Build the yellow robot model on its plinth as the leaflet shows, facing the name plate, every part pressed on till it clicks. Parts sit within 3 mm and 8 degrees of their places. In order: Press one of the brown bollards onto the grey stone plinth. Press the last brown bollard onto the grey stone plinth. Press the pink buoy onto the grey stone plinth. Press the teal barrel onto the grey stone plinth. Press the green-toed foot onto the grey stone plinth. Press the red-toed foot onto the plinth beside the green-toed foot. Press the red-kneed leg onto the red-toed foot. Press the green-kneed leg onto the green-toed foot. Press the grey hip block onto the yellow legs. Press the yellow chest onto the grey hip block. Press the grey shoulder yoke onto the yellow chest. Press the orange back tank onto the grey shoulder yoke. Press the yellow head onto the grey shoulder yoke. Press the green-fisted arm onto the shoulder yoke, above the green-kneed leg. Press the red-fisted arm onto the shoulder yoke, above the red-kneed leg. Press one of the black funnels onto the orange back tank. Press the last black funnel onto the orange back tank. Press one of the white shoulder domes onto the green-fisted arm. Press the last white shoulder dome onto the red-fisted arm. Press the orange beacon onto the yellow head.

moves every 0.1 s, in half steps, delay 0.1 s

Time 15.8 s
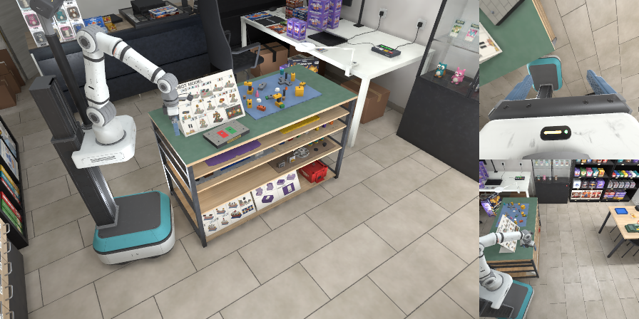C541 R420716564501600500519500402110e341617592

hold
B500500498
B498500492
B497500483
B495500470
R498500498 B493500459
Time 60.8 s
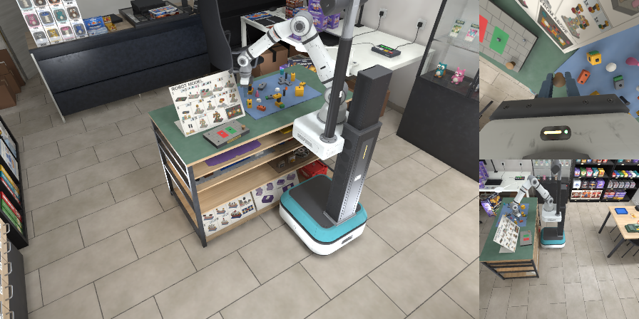C541 R502741675500600501516499599023e574629648

R424522390498484502500
R428524390498486500500
R430528388500486500500
R434532388500486502500
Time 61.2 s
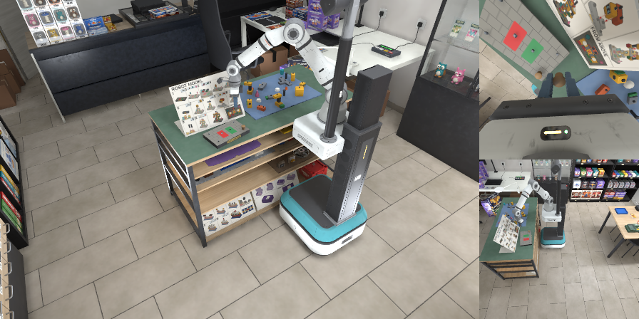C541 R487744654500600500505500600023e563635640

R438536388500486502500
R440538389498486502500
R442542387498486500500
R446546389498488500500
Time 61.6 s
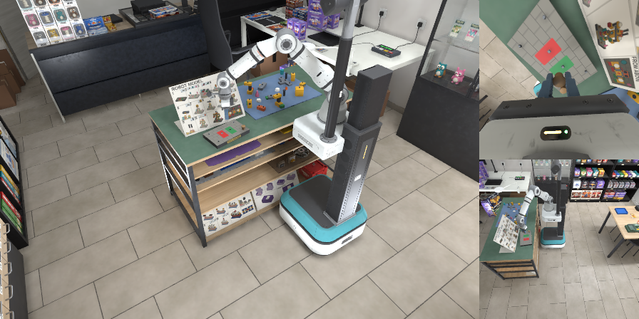C541 R474751631500600500495500600023e552644630

R453550401500488502500
R460552418500490502500
R477552449
R489548475
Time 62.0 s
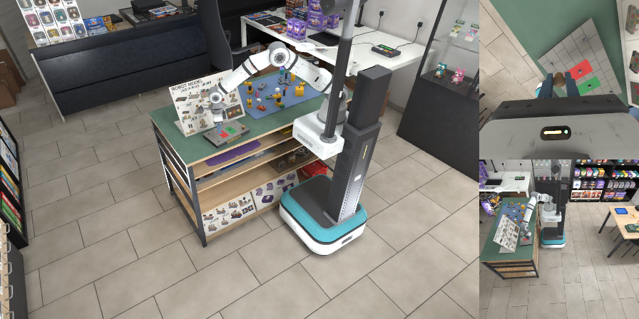C541 R464761611500600500487500599023e543656620

R498532494
hold
hold
hold
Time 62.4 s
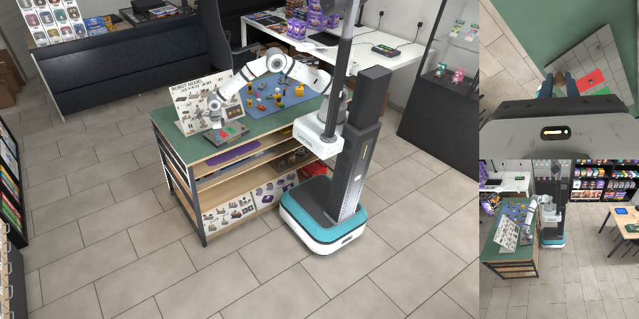C541 R462768608499600500486500599023e541660619

hold
R502506502500498500500
R502514502
R502518500
R500518500
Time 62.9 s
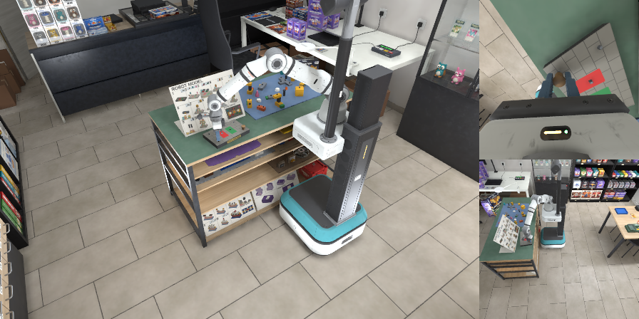C541 R462769608500600500485500599023e540661619

R500518500
R500520500
R500522500
R500524500
